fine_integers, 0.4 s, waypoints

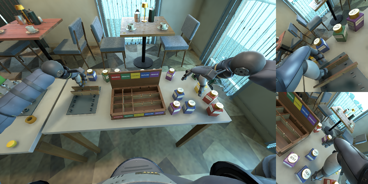R 451 -302 174, 0 0 -100, 96 29 0, 96, tips 15 -11 123, 23 106 124, 6 106 125, -10 40 66, -21 39 59. L 611 301 78, 0 0 -100, -100 5 0, 18, tips 15 -30 124, 24 -64 125, 7 -63 126, -10 -40 66, -22 -39 59. Base. Head -5 51. Camera 126 -7 552, 63 -5 -78, -9 -100 0
45085,-30210,17402,-18762,-25193,2,9600,1505,-1118,12303,2322,10555,12428,586,10550,12531,-1020,3995,6629,-2130,3869,5947,61133,30114,7767,21591,-22767,22,1823,1513,-3012,12433,2392,-6352,12508,668,-6319,12564,-1012,-4046,6559,-2161,-3867,5894,0,0,0,-855,8866

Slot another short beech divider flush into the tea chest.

45084,-30209,17401,-18763,-25192,2,9600,1492,-1200,12307,2261,10565,12424,588,10532,12533,-1003,3980,6671,-2097,3869,5927,61056,30062,4986,21589,-22767,7,1060,1513,-3462,12433,2392,-6002,12508,668,-5769,12564,-1013,-4042,6558,-2132,-3872,5903,2,0,0,-837,8847
